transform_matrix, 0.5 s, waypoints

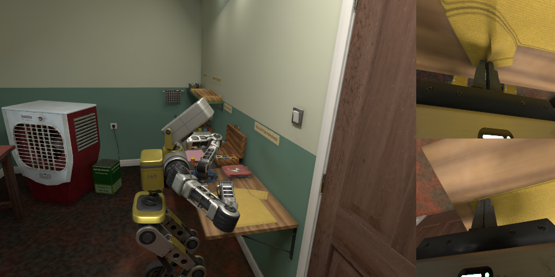R 283 -191 764, 0 0 -100, -1 100 0, 0. L 210 48 764, 0 0 -100, 2 -100 0, 4. Base. Camera -30 -1246 1570, 19 93 -31, 98 -19 3
right matrix: -1.000 -0.010 0.002 0.283 -0.010 1.000 -0.001 -0.191 -0.002 -0.001 -1.000 0.764; gripper: 0.000
left matrix: 1.000 0.016 0.001 0.210 0.016 -1.000 -0.001 0.048 0.001 0.001 -1.000 0.764; gripper: 0.004
base: 0.000 0.000 0.000

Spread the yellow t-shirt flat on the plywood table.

right matrix: -1.000 -0.010 0.002 0.282 -0.010 1.000 -0.001 -0.188 -0.002 -0.001 -1.000 0.769; gripper: 0.049
left matrix: 1.000 0.016 -0.001 0.209 0.016 -1.000 0.002 0.049 -0.001 -0.002 -1.000 0.762; gripper: 0.006
